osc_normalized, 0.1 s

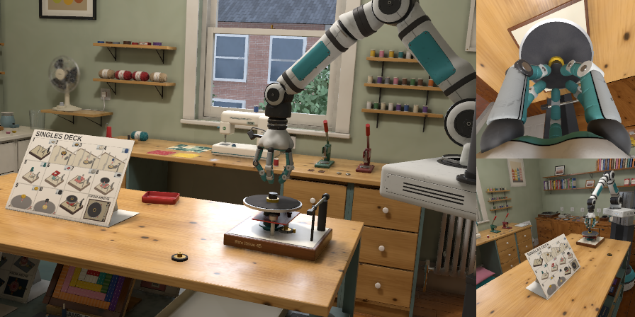R 574 165 204, 0 -1 -100, -70 -72 0, 37, tips 0 -27 147, 25 -8 147, 16 21 146, -16 21 147, -25 -8 147. Base. Camera -570 1277 538, 75 -63 -17, -64 -77 5

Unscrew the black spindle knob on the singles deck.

[0.005, -0.005, -0.081, 0.000, 0.000, 0.000, 0.53, 0.000, 0.000, 0.000, 0.000, 0.000, 0.000, 0.000, 0.000, 0.000, 0.000, 0.000, 0.000, 0.000, 0.000, 0.000, 0.000, 0.000, 0.000]
